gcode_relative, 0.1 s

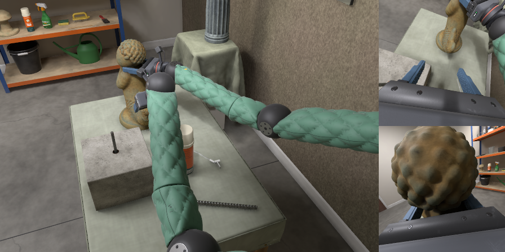R 1215 -582 250, 99 14 1, 14 -99 -1, 80. L 977 -335 259, 53 -41 -74, -62 -79 0, 80. Camera 437 462 925, 33 -71 -63, -91 -42 -1

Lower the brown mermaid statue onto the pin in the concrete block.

T1 G91 G1 X-1.6 Y5.9 Z-0.5 A0.0 B0.1 C0.4 S70.8
T2 G91 G1 X1.1 Y-1.5 Z-3.9 A0.1 B0.1 C0.8 S80.0
